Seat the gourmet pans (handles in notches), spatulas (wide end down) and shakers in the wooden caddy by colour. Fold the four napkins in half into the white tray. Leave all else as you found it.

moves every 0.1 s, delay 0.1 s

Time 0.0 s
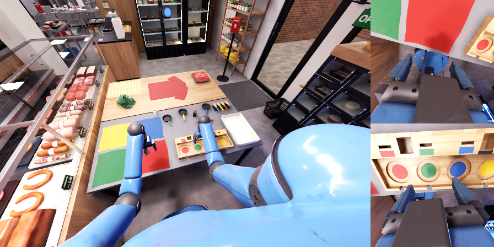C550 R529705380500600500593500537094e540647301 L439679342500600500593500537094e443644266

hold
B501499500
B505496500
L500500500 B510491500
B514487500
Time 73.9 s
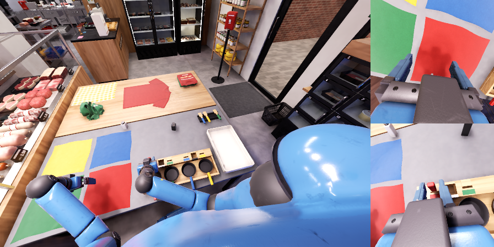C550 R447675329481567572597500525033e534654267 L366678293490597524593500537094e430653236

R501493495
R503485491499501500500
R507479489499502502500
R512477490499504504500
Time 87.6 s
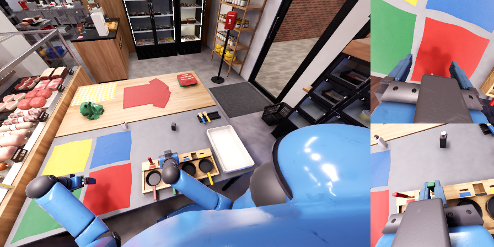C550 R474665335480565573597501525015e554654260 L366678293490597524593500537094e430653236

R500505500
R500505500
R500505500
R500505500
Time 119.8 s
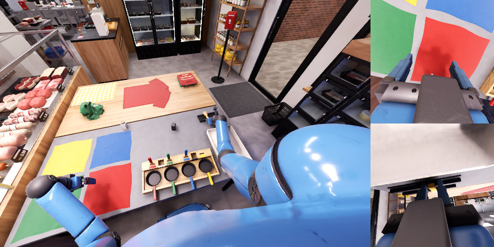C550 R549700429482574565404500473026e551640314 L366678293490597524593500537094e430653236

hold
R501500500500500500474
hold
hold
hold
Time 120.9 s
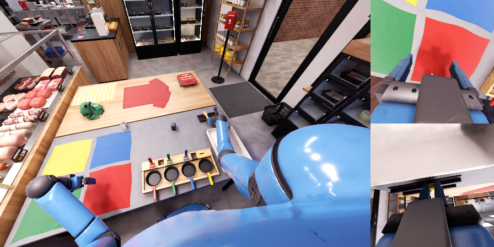C550 R549700429482574564404500473015e551640314 L366678293490597524593500537094e430653236

R500474491501497497500
R500469488502495496500
R498472486502493494500
R496476485503490491500
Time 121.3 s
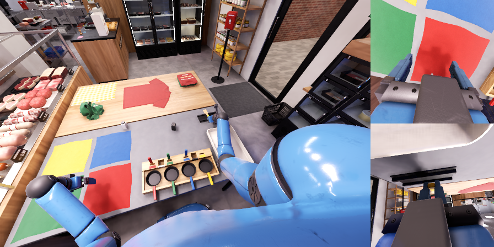C550 R549690426482574565405504469015e551643308 L366678293490597524593500537094e430653236

R495480484504488490500
R495482484504488490500
R495483484503488489500
R495483483503487489500
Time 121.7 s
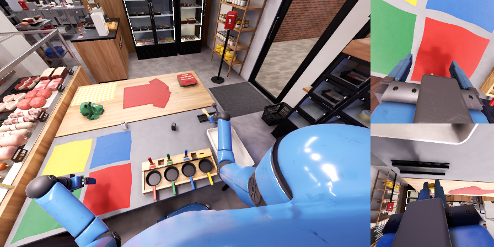C550 R547680419482573566413520455015e550647301 L366678293490597524593500537094e430653236

R495483483504487489500
R495483484504487489500
R495484484504488489500
R495485484504488489500
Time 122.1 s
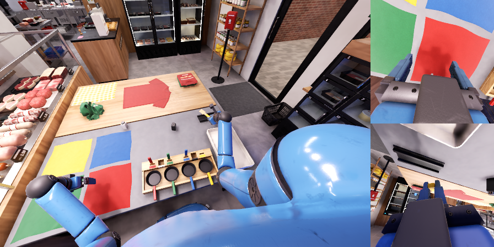C550 R545672411482572567430538439015e548650293 L366678293490597524593500537094e430653236

R495487485503488489500
R495490485503488489500
R496491486504488488500
R496492486504488488500
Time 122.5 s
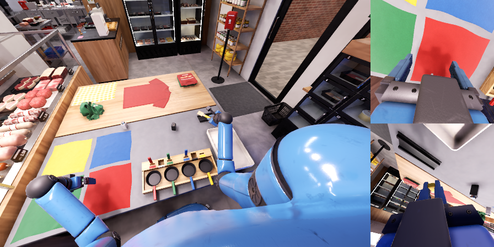C550 R543667405482572567448551432015e548651290 L366678293490597524593500537094e430653236

R496492486504488489500
R496493486503488489500
R496493487503488488500
R496493486504488488500
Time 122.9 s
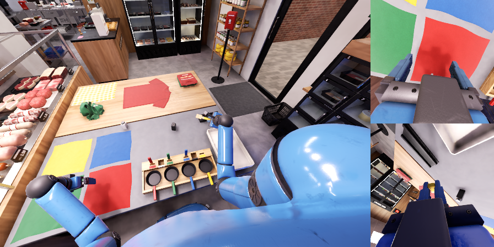C550 R541663398482571568474564427015e547653283 L366678293490597524593500537094e430653236

R496492486504488488500
R496492486503488488500
R496493486503488489500
R496493486504488489500
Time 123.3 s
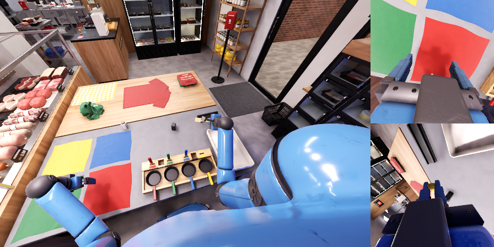C550 R540660392483570569497570428015e547653280 L366678293490597524593500537094e430653236

R496493486504488488500
R496492486504488488500
R495492486504488488500
R495492487503488488500
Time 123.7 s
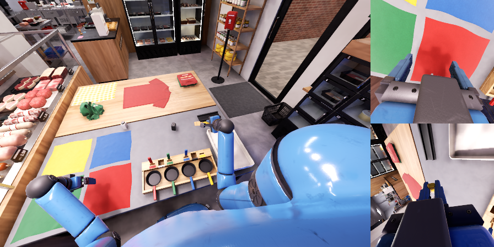C550 R538657386482569570522572434015e546654274 L366678293490597524593500537094e430653236

R496494486503488489500
R496494486504488489500
R496495486504489488500
R496497485503489488500
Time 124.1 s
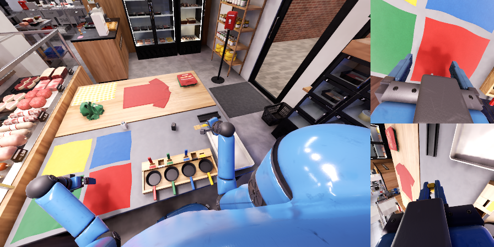C550 R536654380481568571546569445015e546655269 L366678293490597524593500537094e430653236

R496499485503488488500
R495500485503488488500
R495501485502488488500
R496501485502488488500
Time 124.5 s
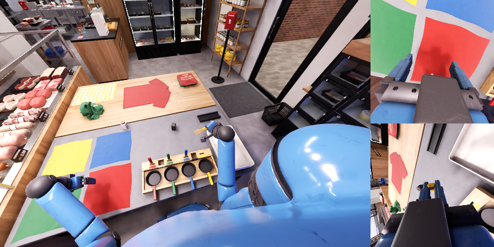C550 R534654373482568571567561459015e546655263 L366678293490597524593500537094e430653236

R496502485503488488500
R495502485503489488500
R495501484503489488500
R496501484503488488500
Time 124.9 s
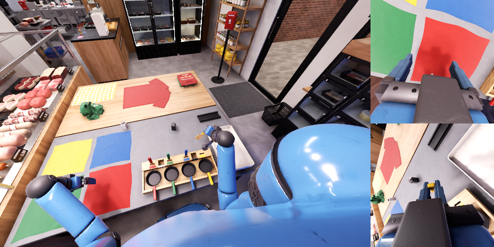C550 R532654366482569570584548475015e546654256 L365678293490597524593500537094e430653236

R496501485503488488500
R496502485503488488500
R496502485503488488500
R495501485503489488500
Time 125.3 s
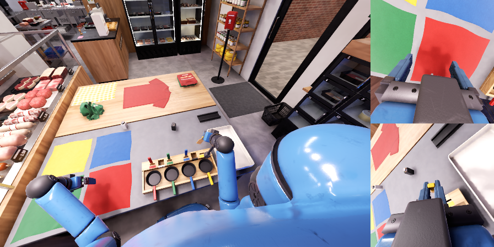C550 R530655360482569570594532493015e547653248 L366678293490597524593500537094e430653236

R495501484502489488500
R496502484502488488500
R496505486503489489500
R497508488503491490500
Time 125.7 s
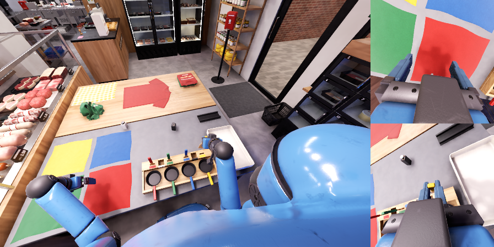C550 R528656352482569570598512514015e550651239 L366678293490597524593500537094e430653236

R497513490502493492500
R498517493501495495500
R499515496500497497500
R500511498500498498500
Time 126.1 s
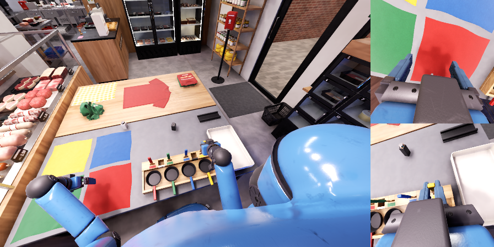C550 R527661348483569570597502523015e552649234 L366678293490597524593500537094e430653236

R500505500
R500502500
hold
hold
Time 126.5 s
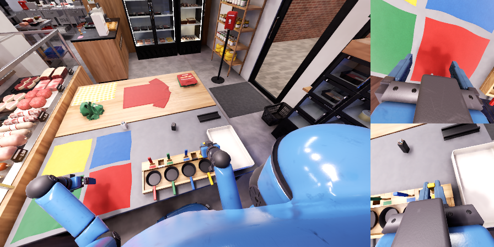C550 R527664348483569570597500524015e552649232 L366678293490597524593500537094e430653236

hold
R500502500
R500504500
R500505499
R500505499
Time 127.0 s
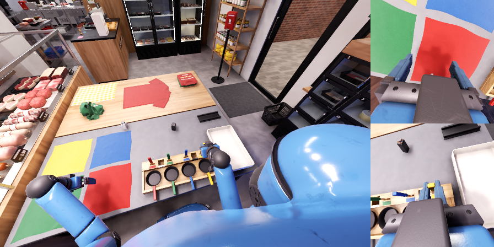C550 R527666348483569570597500524015e552649232 L366678293490597524593500537094e430653236

R500505500
R500504500
R501505500
R501505500
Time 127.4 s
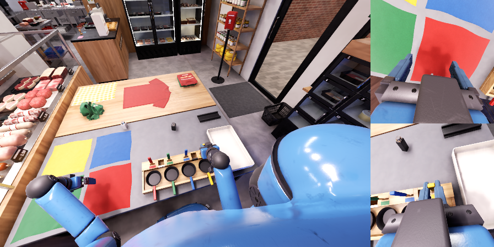C550 R527668348482569570597500524015e552648231 L366678293490597524593500537094e430653236

R500505500
R500505500
R500505500
R500505500
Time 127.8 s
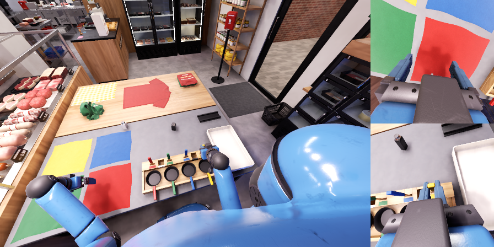C550 R527670348483569570597500524015e552648230 L366678293490597524593500537094e430653236

R500505500
R500504500
R500504500
R500505500
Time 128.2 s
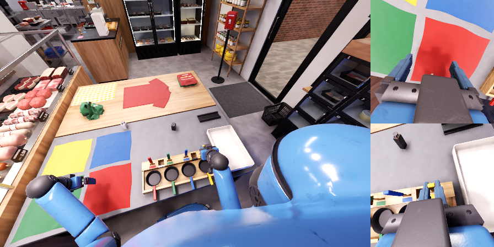C550 R527673348483569570597500524015e552648230 L366678293490597524593500537094e430653236

R500505500
R500505499
R500504499
R500503500
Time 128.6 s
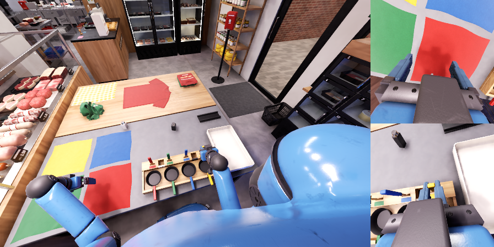C550 R527674348483569570597500524015e553648229 L366678293490597524593500537094e430653236

R500504500
R500500500
hold
hold
